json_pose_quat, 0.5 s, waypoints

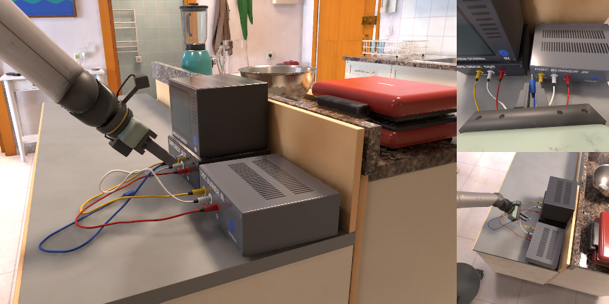R 469 -525 117, 9 -70 -71, -99 -12 -1, 11. Base. Camera -258 -346 370, 87 -38 -31, -41 -91 -2
{"arm": {"position": [0.469, -0.525, 0.117], "rotation": [0.251, 0.690, -0.614, 0.291], "gripper": 0.011}, "base": [0.000, 0.000, 0.000]}

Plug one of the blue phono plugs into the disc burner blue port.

{"arm": {"position": [0.344, -0.540, 0.117], "rotation": [0.286, 0.560, -0.747, 0.217], "gripper": 0.005}}
